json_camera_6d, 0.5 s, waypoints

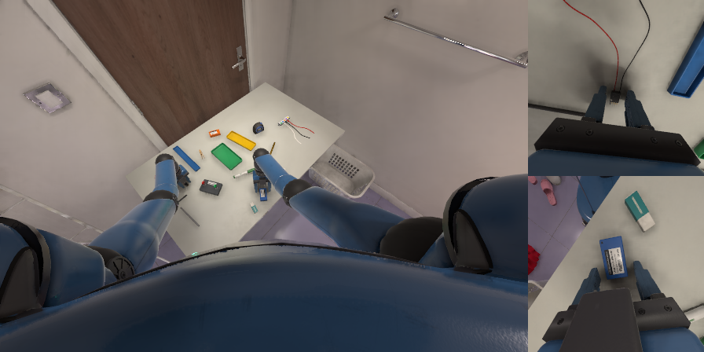R -6 72 968, 3 74 67, -100 8 -4, 62. L -446 39 994, 0 46 89, 66 -67 35, 34. Base. Camera 917, 0 -46 -89
{"right": {"position": [-0.006, 0.072, 0.968], "rotation": [0.085, 0.671, -0.737, -0.996, 0.080, -0.042], "gripper": 0.062}, "left": {"position": [-0.446, 0.039, 0.994], "rotation": [-0.754, -0.582, 0.304, 0.657, -0.669, 0.348], "gripper": 0.034}, "base": [0.000, 0.000, 0.000]}

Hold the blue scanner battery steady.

{"right": {"position": [-0.006, 0.077, 0.973], "rotation": [0.085, 0.672, -0.735, -0.996, 0.079, -0.043], "gripper": 0.062}, "left": {"position": [-0.446, 0.042, 1.000], "rotation": [-0.754, -0.583, 0.302, 0.657, -0.670, 0.347], "gripper": 0.034}, "base": [0.000, 0.000, 0.000]}
